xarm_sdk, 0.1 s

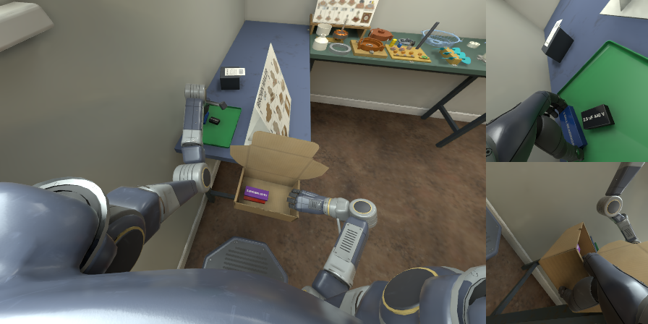R 356 -147 704, 40 27 -88, -13 96 24, 2, tips 18 39 122, 23 57 126, 4 56 127, -14 56 122, -27 61 109. L 678 332 801, -2 27 -96, -100 -10 0, 76, tips 15 2 125, 21 -89 126, 4 -91 126, -12 -86 122, -28 -88 109. Base. Head 12 57. Camera 102 14 1357, 53 11 -84, 20 -98 0
right.set_servo_cartesian([356.0, -146.8, 704.1, 165.0, 24.5, -178.8])
right.set_gripper_position(22)
right.move_thumb(18.1, 39.0, 122.1)
right.move_index(22.6, 56.9, 126.0)
right.move_middle(4.1, 55.9, 127.0)
right.move_ring(-13.8, 55.7, 122.3)
right.move_little(-27.1, 60.7, 108.7)
left.set_servo_cartesian([677.9, 332.4, 800.6, -179.8, 15.7, -84.3])
left.set_gripper_position(677)
left.move_thumb(14.9, 1.5, 125.0)
left.move_index(21.0, -89.0, 125.6)
left.move_middle(3.9, -90.9, 125.5)
left.move_ring(-12.4, -85.8, 121.8)
left.move_little(-27.9, -88.0, 109.3)
base.move(0.0, 0.0, 0.0)
head.move(11.6, 57.3)

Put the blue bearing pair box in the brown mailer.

right.set_servo_cartesian([356.0, -146.7, 704.7, 164.3, 24.6, -179.1])
right.set_gripper_position(0)
right.move_thumb(20.6, 70.9, 104.1)
right.move_index(20.2, 39.6, 118.8)
right.move_middle(4.7, 44.6, 121.1)
right.move_ring(-11.8, 47.8, 118.6)
right.move_little(-27.0, 60.8, 108.6)
left.set_servo_cartesian([677.9, 332.4, 812.2, -179.9, 15.8, -84.4])
left.set_gripper_position(549)
left.move_thumb(15.0, -4.9, 126.2)
left.move_index(21.0, -83.9, 126.2)
left.move_middle(3.9, -89.9, 125.5)
left.move_ring(-12.4, -85.6, 121.8)
left.move_little(-27.9, -88.1, 109.2)
